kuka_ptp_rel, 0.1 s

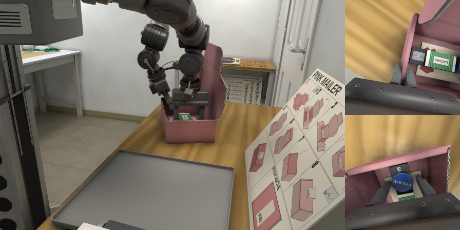R joints 83 5 -113 79 -65 -3 71, 522 -66 38, 0 0 -100, -100 -7 0, 69. L joints 81 10 -119 112 -71 -43 17, 470 116 43, 42 3 -91, 7 -100 0, 9. Torso joints 777. Base. Camera 430 -897 383, 4 94 -35, 100 -4 3

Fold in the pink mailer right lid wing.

R: PTP_REL {A1 1.91, A2 1.20, A3 1.36, A4 2.59, A5 -1.46, A6 0.76, A7 1.14}
R: GRIP(29.4)
L: PTP_REL {A1 0.05, A2 -0.04, A3 0.03, A4 -0.02, A5 -0.04, A6 0.09, A7 0.02}
L: GRIP(0.0)
